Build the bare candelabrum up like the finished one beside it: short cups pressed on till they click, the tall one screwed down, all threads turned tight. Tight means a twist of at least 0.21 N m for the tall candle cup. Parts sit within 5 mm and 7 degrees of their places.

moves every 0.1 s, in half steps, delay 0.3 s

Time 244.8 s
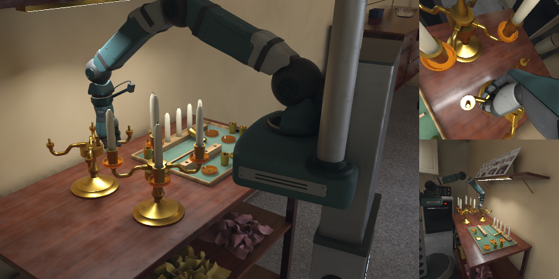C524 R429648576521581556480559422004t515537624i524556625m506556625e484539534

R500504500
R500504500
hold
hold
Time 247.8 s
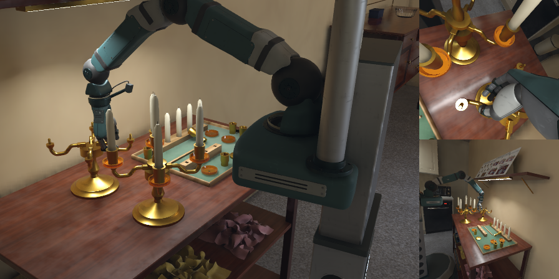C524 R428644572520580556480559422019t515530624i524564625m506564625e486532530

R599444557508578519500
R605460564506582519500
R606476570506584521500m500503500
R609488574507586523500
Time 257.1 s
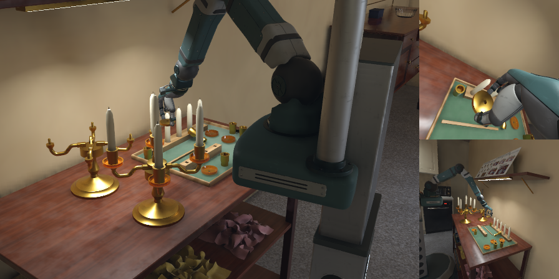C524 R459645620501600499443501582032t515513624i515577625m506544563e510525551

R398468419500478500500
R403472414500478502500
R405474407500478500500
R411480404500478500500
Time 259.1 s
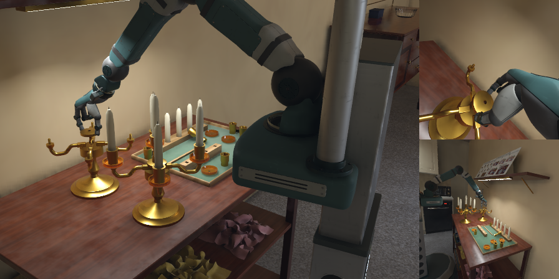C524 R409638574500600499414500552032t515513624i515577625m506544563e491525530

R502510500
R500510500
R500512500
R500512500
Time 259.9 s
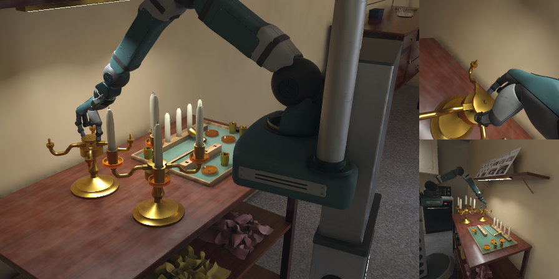C524 R409643574500600499414501552032t515513624i515577625m506544563e489527531

R502500500
hold
Rt501516498i501484498m500501499
R500500500t500508499i500492499
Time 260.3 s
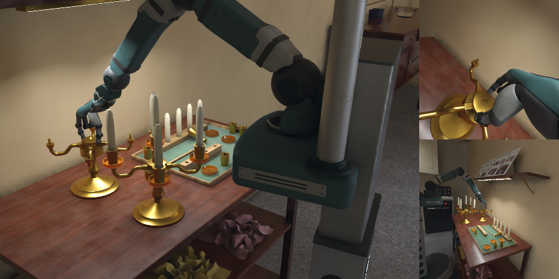C524 R409644574500600499414500552032t515513624i515577625m506544563e489528531

Rt500499500i500501500m500499500
Rt500498500i500502500m500499501
Rt500496500i501504500
Rt500495500i500506500m500500503
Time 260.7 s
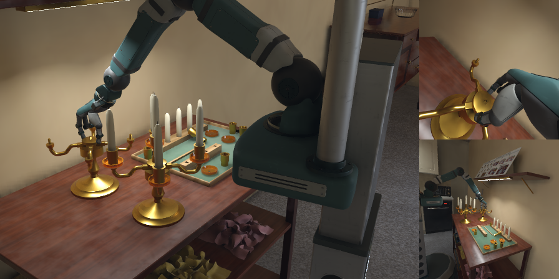C524 R409644574500600499414500552034t515513624i515578625m506545563e489528531

Rt500497500m500500506
Rt500499500m500500506
Rt500501500m500500506
Rm500500505
Rm500500504
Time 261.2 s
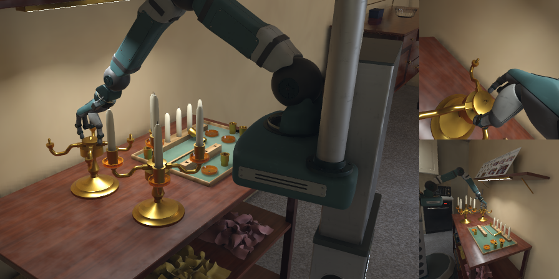C524 R409644574500600499414500552041t515508624i515584625m506544566e489528531

hold
hold
R500480502498502498500
R506462507498504500500
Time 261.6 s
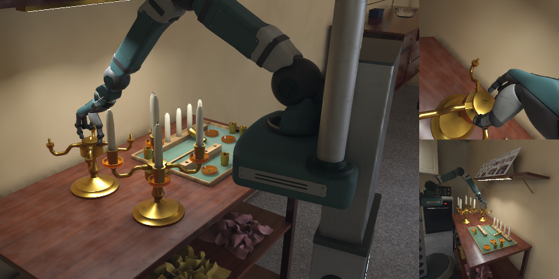C524 R409644574500600499414500552041t515509624i515585625m506544574e489528531

R528454527496514503500
R557460550491526504500t500505500i500494500
R581472575487540505500t500501500i500498500
R596484591483548508500t500506500i500493500m500500499
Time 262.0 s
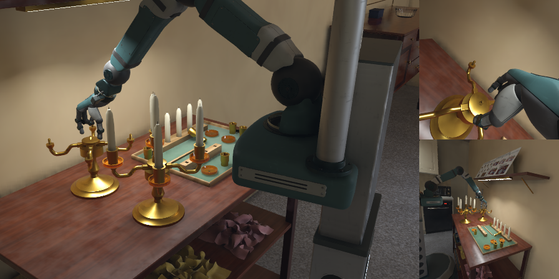C524 R411638576499600497417501556041t515509624i515585625m506544574e492524531

R602496598484552509500t500504500m500500501
R606504599486554511500i500495500
R606508601486554511500t500503500i500496500m500500501
R606512601486552511500t500504500
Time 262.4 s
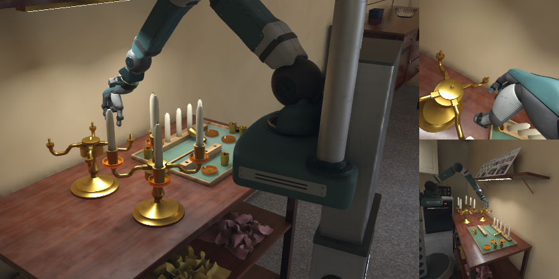C524 R430634593491599488440504580032t515514624i515578625m506544574e502519537

R606516601486552511500t500504500
R604520599488552513500t500504500i500495500m500500499
R604524599488552513500t501509498i501489498m500500497
R604528599489552515500t500501500i500501500m500500499
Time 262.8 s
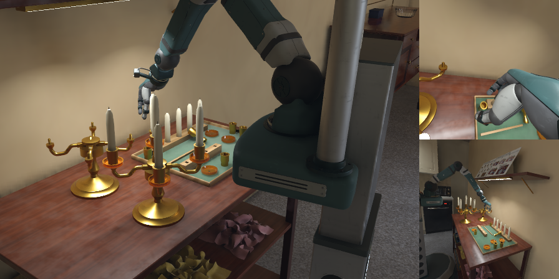C524 R451636613477596484474510596027t515518624i515575625m506543575e511520546

R602530602491552514500m500500501
R602534600491550514500
R600540598491550514500i500502500
R595544597493550516500t500499500
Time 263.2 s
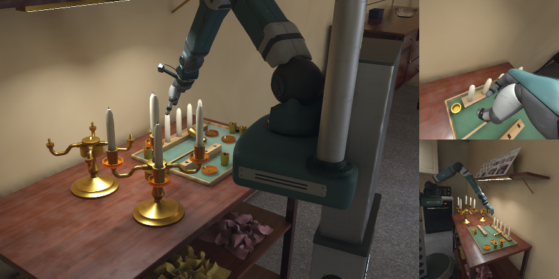C524 R471641633461591488511517598022t515521624i515572625m506543573e519525557

R587554597493546516500
R577562597493544516500
R556576586495536513500
R531582569498526511500
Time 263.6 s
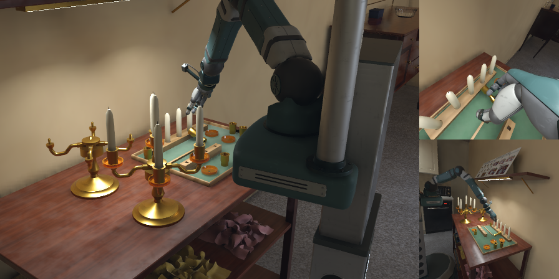C524 R488649651450586497539526589024t515520624i515574625m506543574e525534565

R503574542499512506500
R484556520
R485530505
R494510501
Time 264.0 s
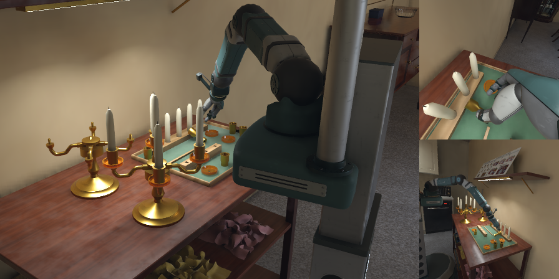C524 R497665668442581506555534576024t515520624i515574625m506543574e530553575

hold
hold
R490512502502498500500
R480524502
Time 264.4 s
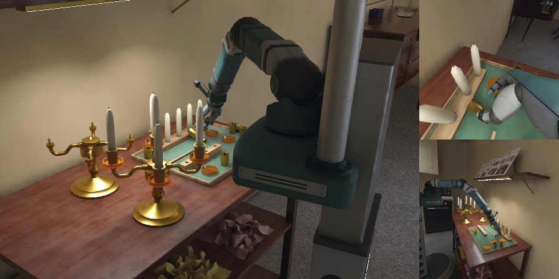C524 R495670669442581506555534576024t515520624i515574625m506543574e529563576

R476528503500496500500
R480524502
R484522499500498500500
R485520499
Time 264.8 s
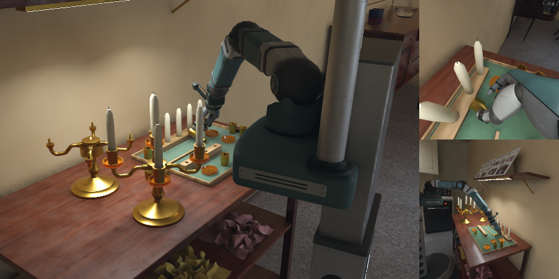C524 R492673669442581506554533577024t515520624i515574625m506543574e528565576

hold
R498504500
hold
R500500500t500505500i500496500
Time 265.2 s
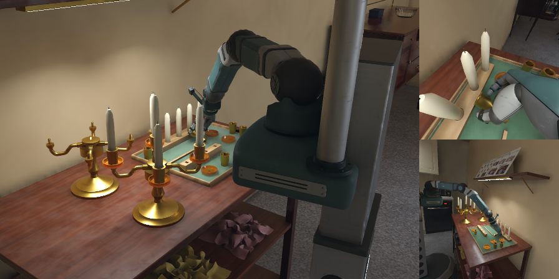C524 R489678670442581505553534578024t515520624i515574625m506543574e526572576

hold
Rt500505500i500496500
Rt500504500i500496500
Rt500504500i500496500
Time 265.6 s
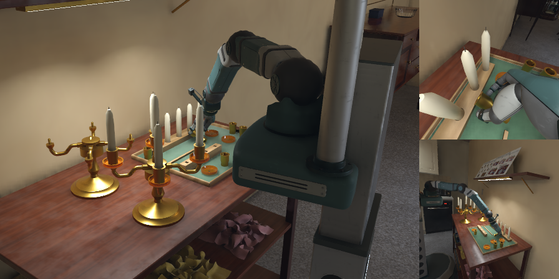C524 R489678670441581505553534578020t515523624i515572625m506543574e526572576

Rt500504500i500496500
Rt500502499i500497499
Rt501508498i501492498m500500498
Rt501514496i502486496m500500497
Rt501515496i502486496m500500497
Rt501515496i502486496m500500497
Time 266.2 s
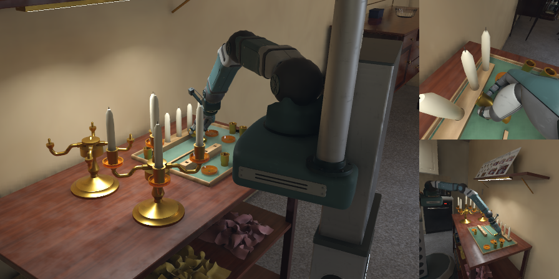C524 R489678670441581505553534578015t515526624i515569625m506543574e526572576

Rm500500497
Rm500500497
Rm500500497
hold
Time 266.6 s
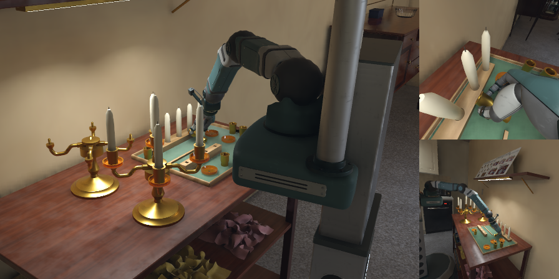C524 R489678670441581505553534578013t515527624i516568625m506544570e526572576

R502492498t502512497i501488497m500500497
R507482493t501510498i500490498m500500497
R512472489502498500500t501509498i500491498m500500497
R513468485502496498500m500501498
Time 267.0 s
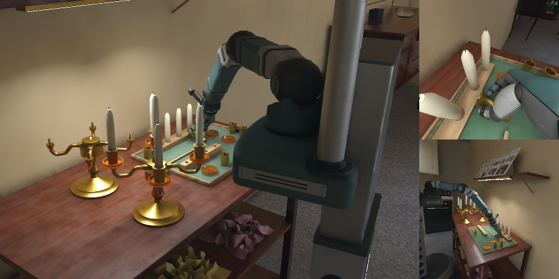C524 R489678670441581505553534578014t515527624i516568625m506544566e526572576

R513470485503490493500t501508498i501491498
R511476485503480487500t501507498i501492498m500501499
R508480488507472482500
R506480489508468480500t501507499
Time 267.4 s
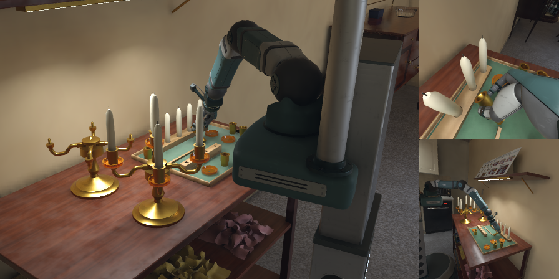C524 R492672667443582504551531580014t515527624i515568625m506544563e527563576

R506480489510464478500i501493499
R506482489511460475500
R505482487511456473500
R505482487512454471500
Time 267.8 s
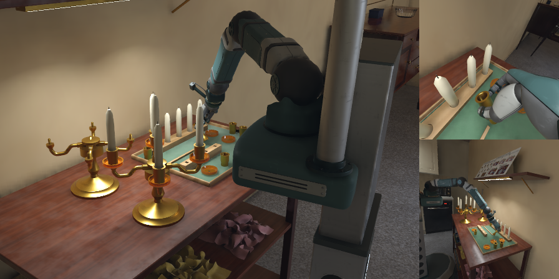C524 R494668664455589497534520592015t515526624i515568625m506545563e528557575

R503480487514450469500
R503480485514448467500
R505480485514448467500
R507480482514448467500
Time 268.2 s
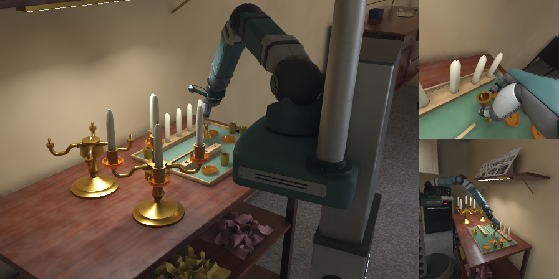C524 R496665661477597494504507600015t515527624i515568625m506545563e528552574

R507478484512454469500
R507478486511464475500
R504482491507476484500
R503490493
